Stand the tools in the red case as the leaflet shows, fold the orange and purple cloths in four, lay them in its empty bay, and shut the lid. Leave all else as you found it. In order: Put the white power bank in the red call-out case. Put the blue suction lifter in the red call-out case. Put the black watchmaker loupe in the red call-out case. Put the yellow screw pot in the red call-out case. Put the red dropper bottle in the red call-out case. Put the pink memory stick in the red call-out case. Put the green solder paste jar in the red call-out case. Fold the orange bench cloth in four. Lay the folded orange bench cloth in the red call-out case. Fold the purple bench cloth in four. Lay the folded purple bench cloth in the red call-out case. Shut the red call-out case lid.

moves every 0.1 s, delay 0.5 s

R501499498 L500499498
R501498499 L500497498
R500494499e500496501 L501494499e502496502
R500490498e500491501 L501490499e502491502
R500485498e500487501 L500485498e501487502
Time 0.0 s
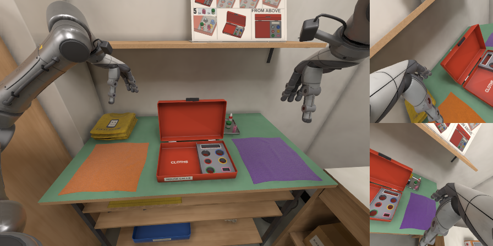C532 R568537332500600500529500596104t509490633i525612635m507613635r489613631e631513264 L442545374500600500471500404104t509510633i525388635m506387635r489387631e372549315 E517532

R501481498e500484501 L500480498e502483502
R501477498e499481501 L501476498e503480503
R501477499e499481502 L501476498e503480503
R500478499e499481502 L500478499e502481502
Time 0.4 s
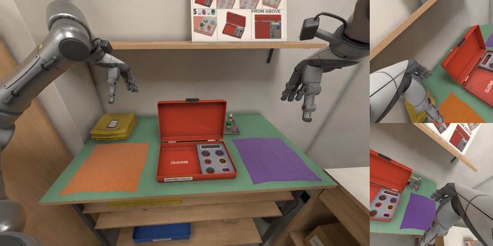C532 R568537332500600500529500596104t509490633i525612635m507613635r489613631e631513264 L442545374500600500471500404104t509510633i525388635m506387635r489387631e373549315 E517532

R500479499e500481501 L500479499e502481502
R500479498e500481501 L500479498e502481502
R501479498e500482501 L501479498e502481502
R501482498e501483501 L501481498e501483502
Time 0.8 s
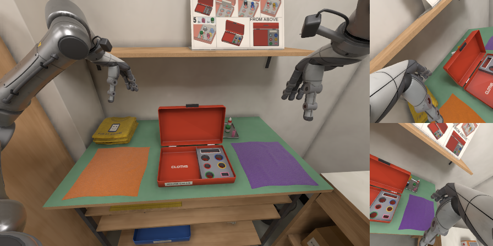C532 R568536332500600500529500596104t509490633i525612635m507613635r489613631e631512264 L442544373500600500471500404104t509510633i525388635m506387635r489387631e373548316 E517532

R501480498e500481501 L501479499e502481502
R501479499e500481501 L501479499e502481502
R500480499e500482502 L500480498e501482502
R500480498e500481502 L500479498e501481502
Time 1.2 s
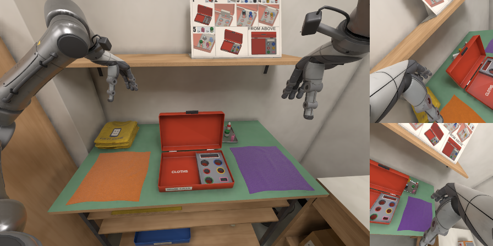C532 R568535332500600500529500596104t509490633i525612635m507613635r489613631e631512264 L442543373500600500471500404104t509510633i525388635m506387635r489387631e373548316 E517532

R501478498e500479501 L500477498e502479502
R501477498e500479501 L501477498e502479502
R501477498e499479501 L501477498e502479502
R500479498e500481501 L501479498e502480502
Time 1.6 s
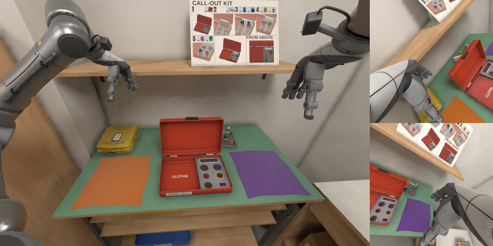C532 R568536332500600500529500596104t509490633i525612635m507613635r489613631e631512264 L442544373500600500471500404104t509510633i525388635m506387635r489387631e373548316 E517532

R500480499e500482502 L500479499e502481502
R501480499e500481502 L500479499e502481502
R501478498e500480501 L500478498e502480502
R501479498e500481501 L501479498e501480502
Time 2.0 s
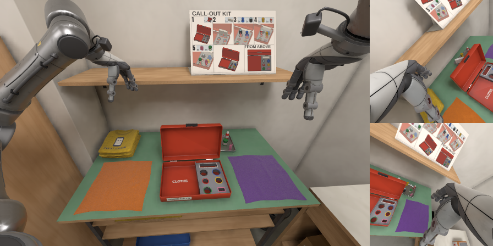C532 R568535332500600500529500596104t509490633i525612635m507613635r489613631e631512264 L442544373500600500471500404104t509510633i525388635m506387635r489387631e373548316 E517532

R500479498e500481501 L501479498e502480502
R500480498e500481501 L501479498e502482502
R501480498e500482502 L500479498e502482502
R501480499e500481502 L500479498e501481502
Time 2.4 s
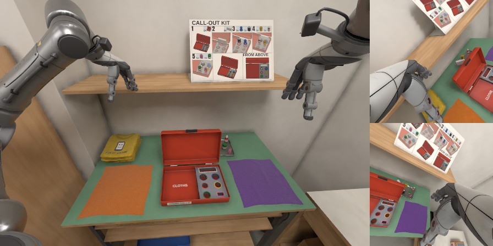C532 R568536332500600500529500596104t509490633i525612635m507613635r489613631e631512264 L442544373500600500471500404104t509510633i525388635m506387635r489387631e373548316 E517532

R500481499e500481501 L501481498e500481501
R500485498e501484501 L501486498e500484500
R501490498e501490501 L500490498e501491501
R501495498 Le502496502
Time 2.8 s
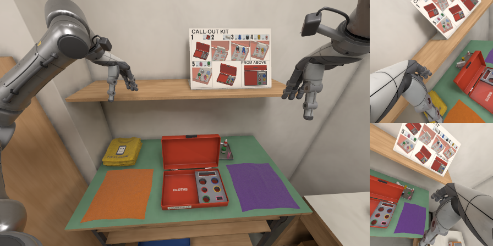C532 R568536332500600500529500596104t509490633i525612635m507613635r489613631e631512264 L442544373500600500471500404104t509510633i525388635m506387635r489387631e373548316 E517532

hold
hold
hold
hold
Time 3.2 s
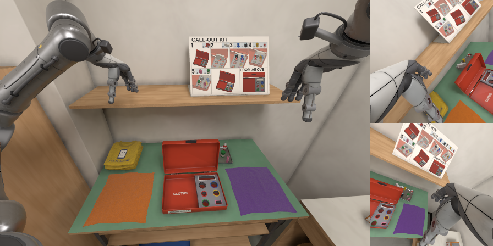C532 R568538332500600500529500596104t509490633i525612635m507613635r489613631e631513264 L442546373500600500471500404104t509510633i525388635m506387635r489387631e372549315 E517532

hold
L502502499
L507515503500502502500
L515534507499504503500e511523513
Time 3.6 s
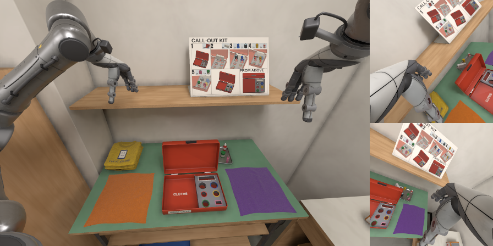C532 R568537332500600500529500596104t509490633i525612635m507613635r489613631e631512264 L442545373500600500471500404104t509510633i525388635m506387635r489387631e372548315 E517532

L524554509498507504500e516538516
L532572507497509506500e520549516
L540585500497512506500e524559513
L548593489498514505500e529569508
L554596475498516503500e532577500
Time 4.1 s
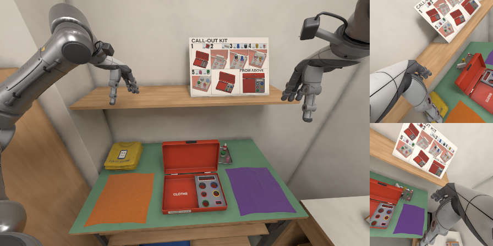C532 R568537332500600500529500596104t509490633i525612635m507613635r489613631e631512264 L444550375498600500469499405104t509510633i525388635m506387635r489387631e374553317 E517532

L558593461499518501500e534579490
L558582451500518498500e535577480
L557568444500517496500e536571473
L552553443500515494500e534562469
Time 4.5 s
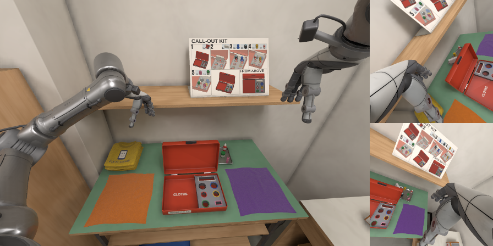C532 R568538332500600500529500596104t509490633i525612635m507613635r489613631e631513263 L458584376490599496455492411104t509510633i525388635m506387635r489387631e384578322 E517532

L546538446501512493500e530551468
L537525453501509493500e525540471
L526513465501507494500e519527477
L515506479500504496500e512515486
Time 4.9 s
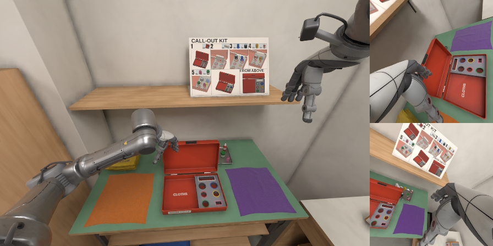C532 R568537332500600500529500596104t509490633i525612635m507613635r489613631e631512263 L483622359489599497434490426104t509510633i525388635m506387635r489387631e398611314 E517532

L506502492
hold
hold
L499499499
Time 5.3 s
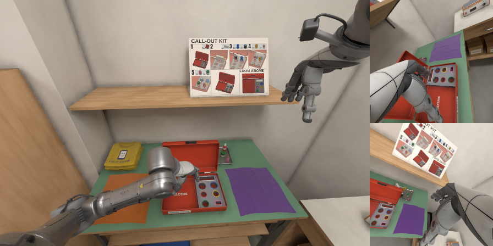C532 R568537332500600500529500596104t509490633i525612635m507613635r489613631e631513264 L502637338498600500422498438104t509510633i525388635m506387635r489387631e409629302 E517532

hold
hold
hold
L499499498
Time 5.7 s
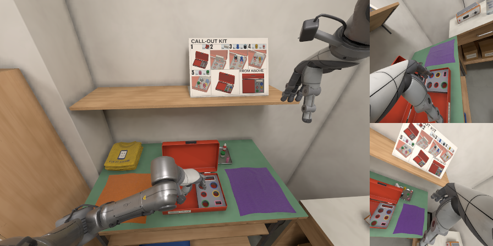C532 R568537332500600500529500596104t509490633i525612635m507613635r489613631e631513264 L505639335500600500420500440104t509510633i525388635m506387635r489387631e410631300 E517532

hold
hold
L499499499
B501499504
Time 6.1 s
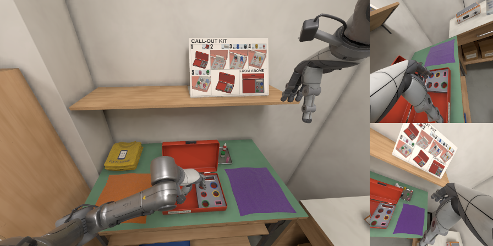C532 R568537332500600500529500596104t509490633i525612635m507613635r489613631e631513264 L505639335500600500420500440104t509510633i525388635m506387635r489387631e410631300 E517532

B502497511
B504495521
B506493530
B509491539
B511489547
B512488555
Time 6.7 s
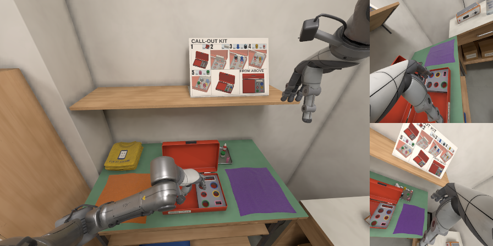C532 R568537332500600500529500596104t509490633i525612635m507613635r489613631e631513265 L505639335500600500420500440104t509510633i525388635m506387635r489387631e410631300 E517532

B513487562
B514485567
B516484573
B517483576
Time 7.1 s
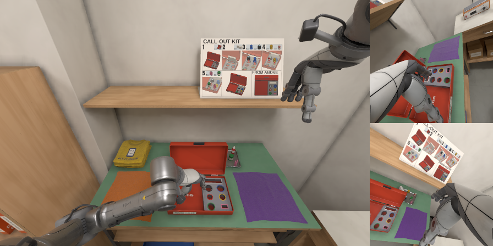C532 R568537332500600500529500596104t509490633i525612635m507613635r489613631e631513267 L505639335500600500420500440104t509510633i525388635m506387635r489387631e410631300 E517532

B518483579
B518482581
L499499499 B518482581
B517483580
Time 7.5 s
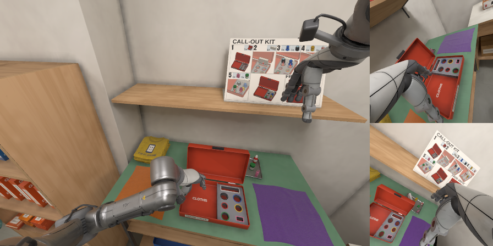C532 R568537332500600500529500596104t509490633i525612635m507613635r489613631e631513268 L505639335500600500420500440104t509510633i525388635m506387635r489387631e409631299 E517532

B517483578
B516483574
B515484570
B514486566
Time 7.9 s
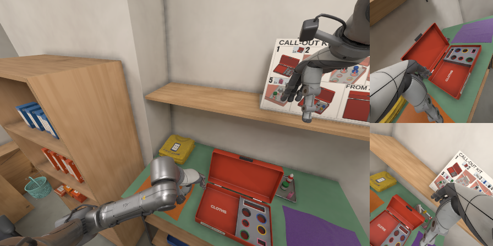C532 R568538332500600500529500596104t509490633i525612635m507613635r489613631e630513268 L505639335500600499420500440104t509510633i525388635m506387635r489387631e409631298 E517532

B513487559
B512488552
B510490544
B507492536
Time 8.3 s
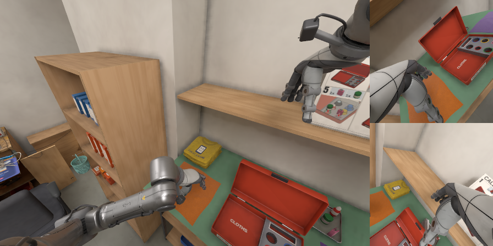C532 R568537332500600500529500596104t509490633i525612635m507613635r489613631e631513268 L505639335500600500420500440104t509510633i525388635m506387635r489387631e409631298 E517532

B505494527
B504496518
B502498508
hold
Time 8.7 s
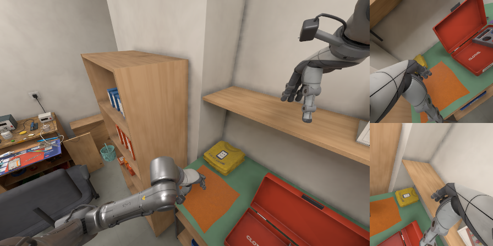C532 R568537332500600500529500596104t509490633i525612635m507613635r489613631e631513266 L505639334500600500420500440104t509510633i525388635m506387635r489387631e409631299 E517532

hold
hold
hold
hold
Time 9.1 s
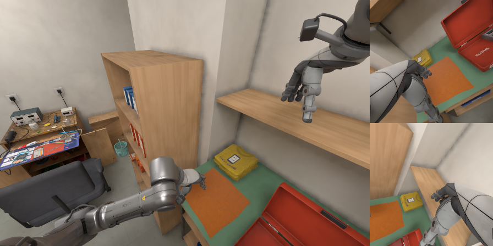C532 R568537332500600500529500596104t509490633i525612635m507613635r489613631e631513264 L505638334500600500420500440104t509510633i525388635m506387635r489387631e410631300 E517532

R499501499
R496510497498500504500
R491528493494502510500e506512499
R485549486488504518500e511518495
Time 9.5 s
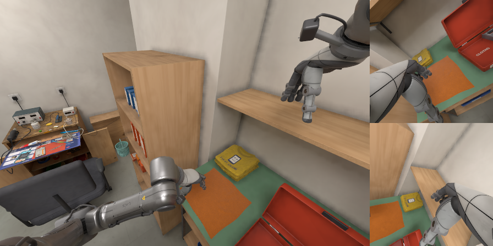C532 R568537332500600500529500596104t509490633i525612635m507613635r489613631e631513264 L505638335500600500420500440104t509510633i525388635m506387635r489387631e410631300 E517532

R477567476481508528500e516528492
R469576463474515536500e519535488
R463576452466524543500e521540482
R460566446458534546500e522544477
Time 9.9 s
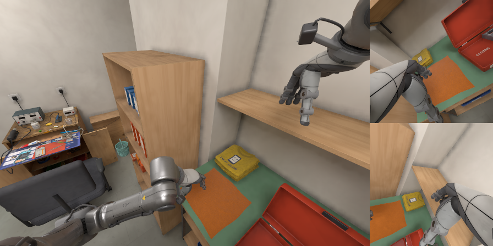C532 R566543331493600496530506595104t509490633i525612635m507613635r489613631e632515264 L505638335500600500420500440104t509510633i525388635m506387635r489387631e410631300 E517532

R462553447450544546500e521543471
R470541456443552543500e521541464
R482535470438557537500e517538462
R495538481436558530500e513533461
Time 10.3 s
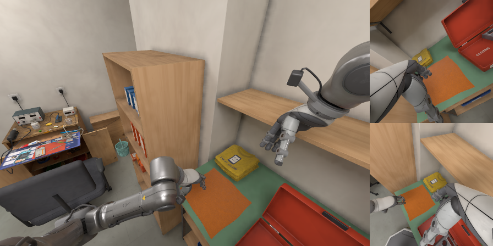C532 R551574315443576469534556576104t509490633i525612635m507613635r489613631e640529258 L505639335500600500420500440104t509510633i525388635m506387635r489387631e410631300 E517532

R506544487437555523500e511526462
R513546488443548517500e508520466
R514544486451539512500e505514473
R512537485462529507500
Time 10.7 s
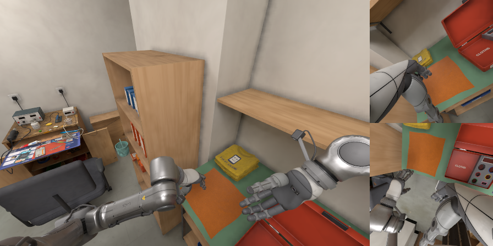C532 R536590299400505501505599487104t509490633i525612635m507613635r489613631e648546244 L505639335500600500420500440104t509510633i525388635m506387635r489387631e410631300 E517532

R508524489477518503500
R503510494490507501500
hold
hold
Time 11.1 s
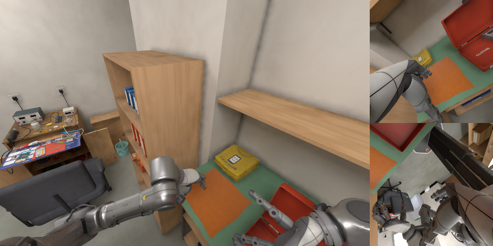C532 R541609297425510566449554433104t509490633i525612635m507613635r489613631e651555230 L505639335500600500420500440104t509510633i525388635m506387635r489387631e410631301 E517532

hold
hold
hold
R498498498
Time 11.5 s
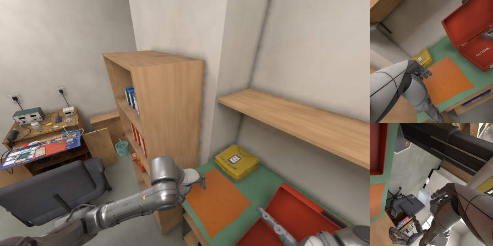C532 R545616294436523573436537432104t509490633i525612635m507613635r489613631e652556226 L505638335500600500420500440104t509510633i525388635m506387635r489387631e410631301 E517532

hold
R498499499
hold
hold
R499499499500501500500
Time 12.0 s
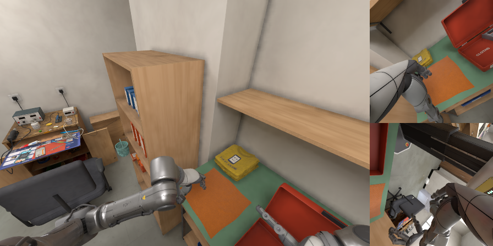C532 R544616294436523573437538432104t509490633i525612635m507613635r489613631e652556226 L505638335500600500420500440104t509510633i525388635m506387635r489387631e410631301 E517532

R499499501500502500500
R500499506499503501500
R501499511499506502500
R503500516498510503500
R506500520497513504500
R510501523495515505500
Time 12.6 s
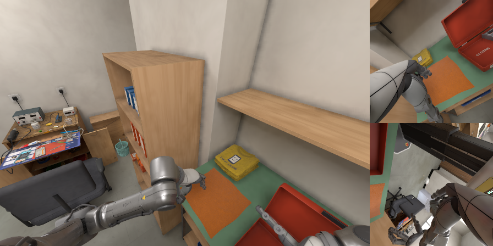C532 R544616294436523574436537433104t509490633i525612635m507613635r489613631e652556226 L505638335500600500420500440104t509510633i525388635m506387635r489387631e410631301 E517532

R514503525494518505500
R519506526493521505500
R524510525491523506500
R530514523488524507500
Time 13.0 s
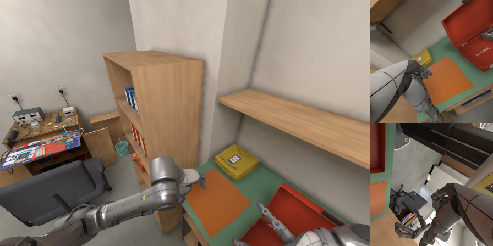C532 R546616300444523580428533439104t509490633i525612635m507613635r489613631e652561225 L505638335500600500420500440104t509510633i525388635m506387635r489387631e410631301 E517532

R535518517486525507500e494529477
R540523511484527507500e493531471
R543528501482527507500e491531467
R545530492480526507500e489529464
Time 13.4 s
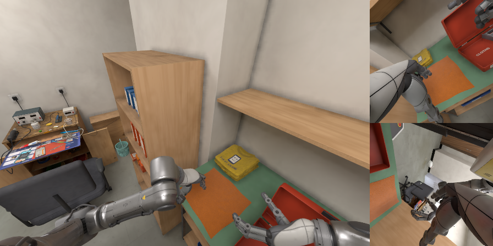C532 R554619312466529589411521459104t509490633i525612635m507613635r489613631e651571220 L505638335500600500420500440104t509510633i525388635m506387635r489387631e410631301 E517532

R545533482479525507500e487527461
R544535472478524508500e485524459
R541534464477522509500e484520457
R537531456476520509500e483516456
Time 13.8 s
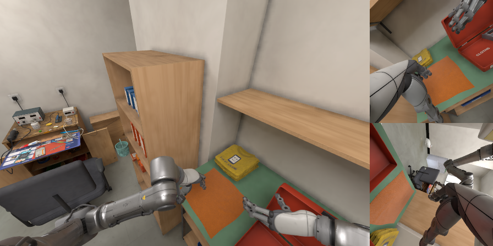C532 R572628319495547588400505492104t509490633i525612635m507613635r489613631e649582209 L505638335500600500420500440104t509510633i525388635m506387635r489387631e410631301 E517532

R532527450477519509500e482511458
R526522447478516509500e481509459
R521517445479514509500e481505461
R517513446481513509500e482501464
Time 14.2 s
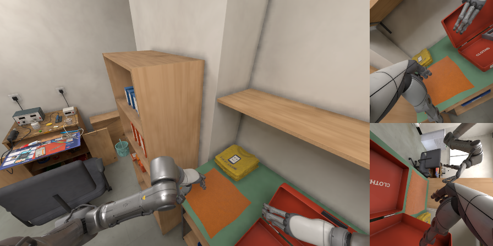C532 R592644310515573566404496527104t509490633i525612635m507613635r489613631e643590191 L505638335500600500420500440104t509510633i525388635m506387635r489387631e410631301 E517532

R513508450483511509500e484498468
R509504454485509508500e486495473
R506501460488507507500e488494477
R504499466490505506500e490494481
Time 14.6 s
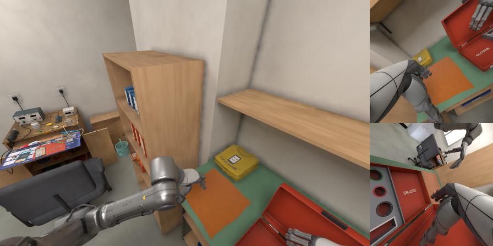C532 R605656287515593534414495551104t509490633i525612635m507613635r489613631e635593173 L505639335500600500420500440104t509510633i525388635m506387635r489387631e410631301 E517532

R502498474492504504500e493495486
R501498482495502503500e496496493
R500498490497501502500e498498496
hold
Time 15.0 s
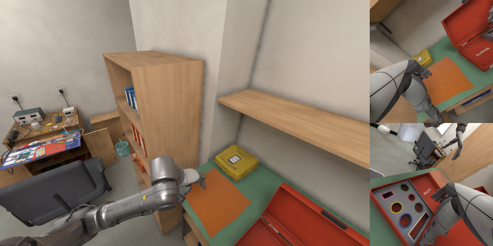C532 R610660266506599510423498564104t509490633i525612635m507613635r489613631e629591160 L505639335500600500420500440104t509510633i525388635m506387635r489387631e410631301 E517532

hold
hold
E491504
E468516
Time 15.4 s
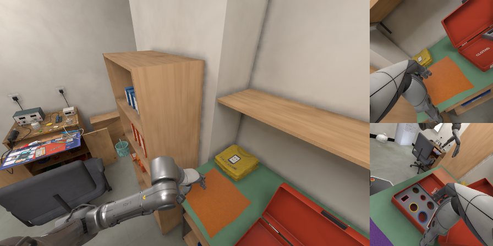C532 R611659256500600501427499568104t509490633i525612635m507613635r489613631e626589156 L505639335500600500420500440104t509510633i525388635m506387635r489387631e410631301 E517532

E435532
E402548
E376561
E363567
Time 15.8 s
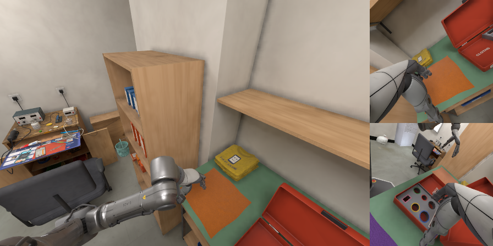C532 R611659255499600500427499568104t509490633i525612635m507613635r489613631e626589156 L505639335500600500420500440104t509510633i525388635m506387635r489387631e410631301 E517532

E365566
E381558
E409545
R500499498 E445527
